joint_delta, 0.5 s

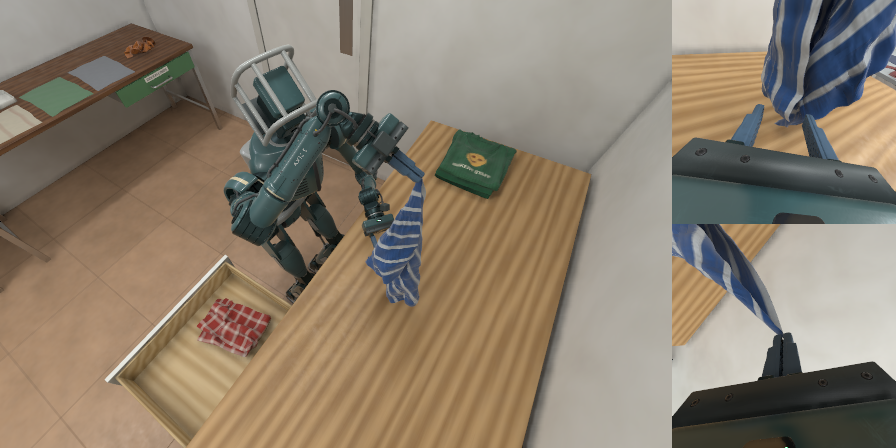R joints 132 27 -71 76 77 -91 -103, 527 -126 1450, 86 12 -50, 17 85 50, 2. L joints 24 17 -45 123 10 -58 21, 473 -40 969, 73 -59 -34, -63 -78 -1, 55. Torso joints 378. Base. Camera 646 -567 1902, -34 46 -82, 83 55 -4

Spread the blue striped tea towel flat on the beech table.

R500500500500500500499498 L508416485397413519524495 B500500500
